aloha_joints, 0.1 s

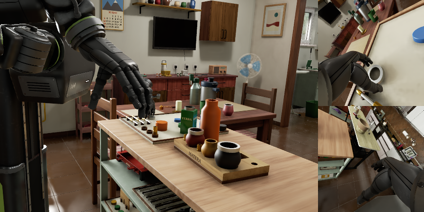R joints 67 113 -52 132 87 -66 37, 361 -420 320, 0 0 -100, 98 -18 0, 81, tips 13 -10 103, 18 89 104, 3 90 105, -11 90 102, -24 88 86. L joints 97 107 -131 100 37 -57 104, 267 651 32, 0 0 -100, -13 -99 0, 64, tips 13 0 105, 20 -76 105, 5 -77 105, -8 -34 55, -18 -32 50. Torso joints 800. Base. Camera 479 -873 426, -11 97 -21, 99 12 4
[1.687, 1.870, -2.280, 1.738, 0.642, -0.999, 1.807, 0.79, 0.013, 0.000, 0.105, 0.020, -0.076, 0.105, 0.005, -0.077, 0.105, -0.008, -0.034, 0.055, -0.018, -0.032, 0.050, 1.173, 1.972, -0.908, 2.301, 1.515, -1.148, 0.640, 1.00, 0.013, -0.010, 0.103, 0.018, 0.089, 0.104, 0.003, 0.090, 0.105, -0.011, 0.090, 0.102, -0.024, 0.088, 0.086, 0.800, 0.000, 0.000, 0.000]

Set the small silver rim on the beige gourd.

[1.598, 1.835, -2.253, 1.722, 0.640, -0.952, 1.859, 0.69, 0.013, -0.005, 0.105, 0.020, -0.071, 0.105, 0.005, -0.072, 0.105, -0.009, -0.034, 0.055, -0.017, -0.032, 0.050, 1.174, 1.971, -0.902, 2.299, 1.519, -1.154, 0.638, 1.00, 0.013, -0.010, 0.103, 0.018, 0.089, 0.104, 0.003, 0.090, 0.105, -0.011, 0.090, 0.102, -0.024, 0.088, 0.086, 0.798, 0.000, 0.000, 0.000]
